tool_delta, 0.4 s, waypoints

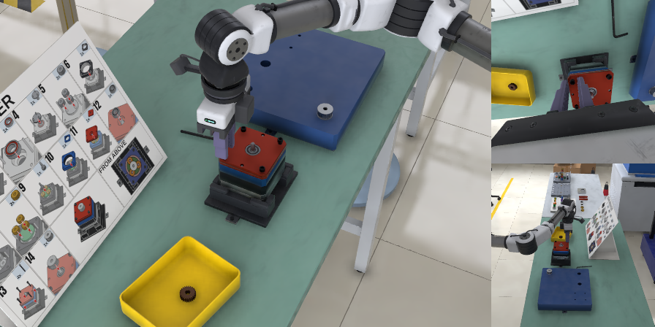R -29 898 873, 0 100 -1, 36 1 93, 18. Camera 1024, 0 73 68, 100 -1 0

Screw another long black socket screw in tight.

R500500505500499421500
